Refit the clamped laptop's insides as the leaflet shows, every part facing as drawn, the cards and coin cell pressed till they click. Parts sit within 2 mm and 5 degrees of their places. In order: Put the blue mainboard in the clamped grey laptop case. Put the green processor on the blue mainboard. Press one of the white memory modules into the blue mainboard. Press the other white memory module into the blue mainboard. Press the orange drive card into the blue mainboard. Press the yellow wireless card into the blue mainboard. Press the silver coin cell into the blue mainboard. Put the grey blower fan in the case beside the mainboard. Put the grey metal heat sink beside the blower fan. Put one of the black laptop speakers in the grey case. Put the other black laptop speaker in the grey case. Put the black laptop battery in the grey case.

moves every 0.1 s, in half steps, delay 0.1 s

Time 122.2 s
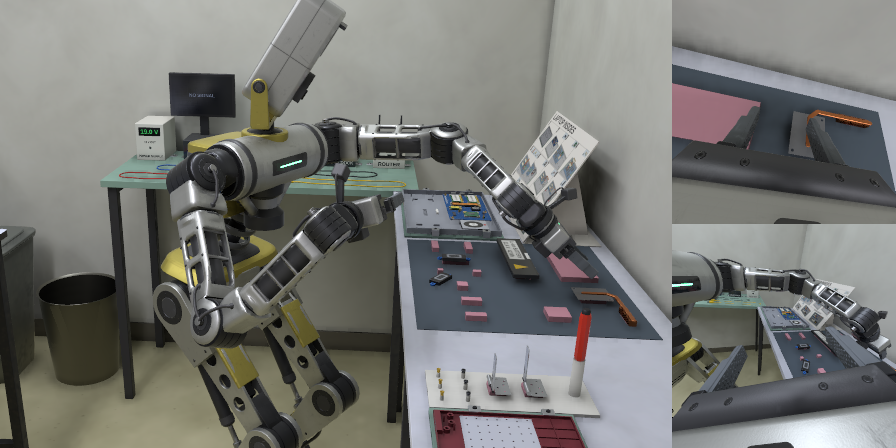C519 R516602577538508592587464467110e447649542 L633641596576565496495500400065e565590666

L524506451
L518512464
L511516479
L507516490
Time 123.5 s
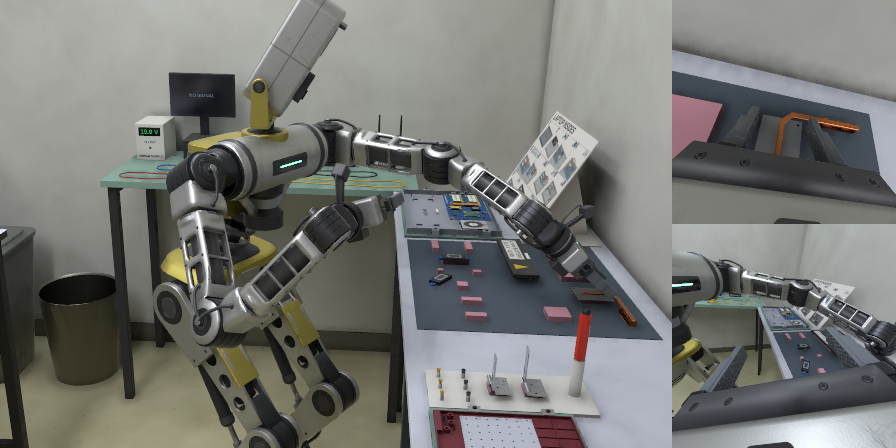C519 R516602577538508592587464467110e447649542 L638647585576565496494501400065e559598647

L499508502
L500504500
hold
hold
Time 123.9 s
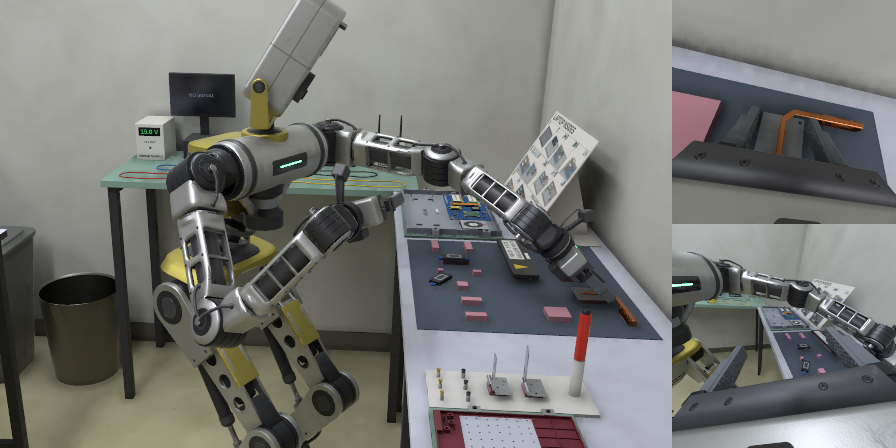C519 R516602577538508592587464467110e447649542 L638649585576565496495501400065e559599647

L500500500
L500500500500500500490
hold
hold
hold
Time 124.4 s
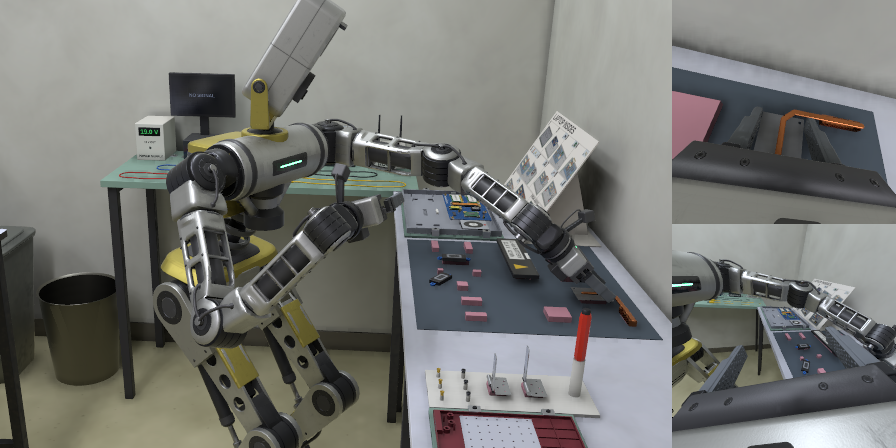C519 R516602577538508592587464467110e447649542 L638649585576565496495501400059e559599647

L500498500500500500496
L500494500
L500486500
L500478500
L500474500
L500472500
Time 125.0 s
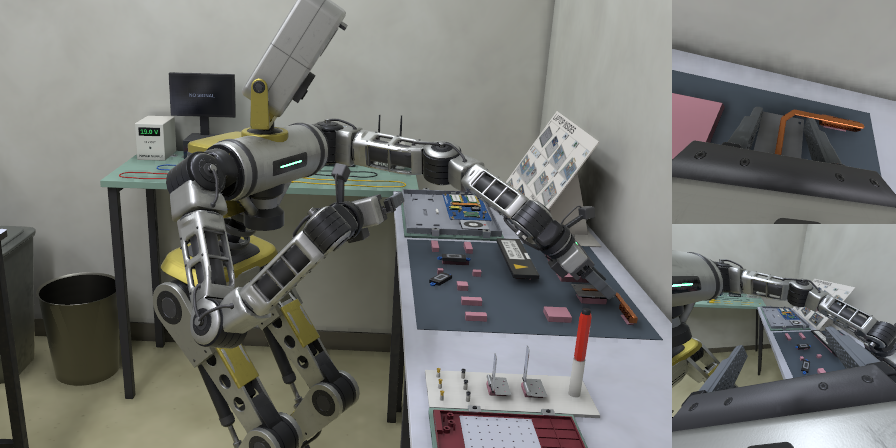C519 R516602577538508592587464467110e447649542 L638646585576565496495501400059e559598648

L500478500
hold
hold
hold
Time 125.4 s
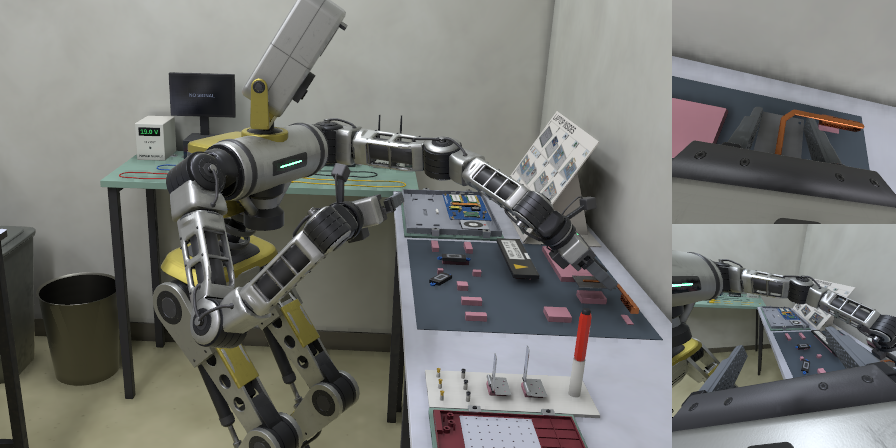C519 R516602577538508592587464467110e447649542 L638642585576565496494501400059e559595648

L487500516
L470500535
L455498559
L445498574
